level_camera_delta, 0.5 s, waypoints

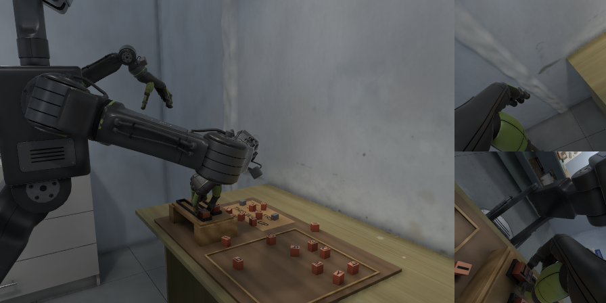R -75 368 952, -19 94 28, -86 -2 -52, 10, tips 15 29 125, 15 62 126, 7 45 63, -10 43 56, -22 42 51. L -283 108 1430, -1 100 0, -81 -1 -59, 96, tips 15 12 123, 21 -106 124, 4 -106 125, -13 -107 122, -28 -104 102. Base. Camera 462, 0 20 98, 100 1 0

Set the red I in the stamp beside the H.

R500484500500500500507t500496500i500507500m500499506r500497505l500498504 L500500500500501500500 B499499500
